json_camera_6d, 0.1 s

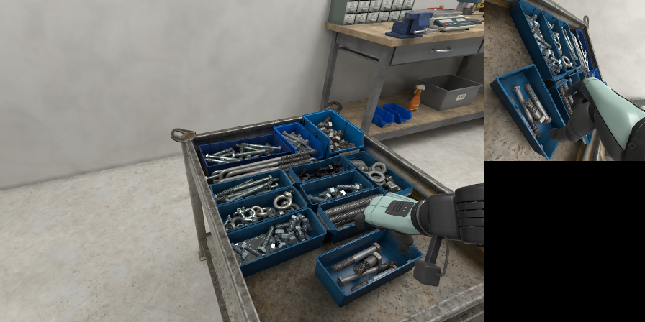R 291 159 555, 27 61 75, -69 -42 59, 49, tips 15 3 124, 15 90 125, 7 44 74, -10 40 66, -21 39 59. Camera 589, -1 -81 -59
{"arm": {"position": [0.291, 0.159, 0.555], "rotation": [-0.668, 0.678, -0.307, -0.693, -0.415, 0.590], "gripper": 0.049, "thumb": [0.015, 0.003, 0.124], "index": [0.015, 0.090, 0.125], "middle": [0.007, 0.044, 0.074], "ring": [-0.010, 0.040, 0.066], "little": [-0.021, 0.039, 0.059]}}

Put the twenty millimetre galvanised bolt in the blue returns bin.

{"arm": {"position": [0.298, 0.134, 0.525], "rotation": [-0.700, 0.572, -0.427, -0.696, -0.414, 0.587], "gripper": 0.047, "thumb": [0.015, 0.004, 0.124], "index": [0.015, 0.089, 0.125], "middle": [0.007, 0.044, 0.074], "ring": [-0.010, 0.040, 0.066], "little": [-0.021, 0.039, 0.059]}}
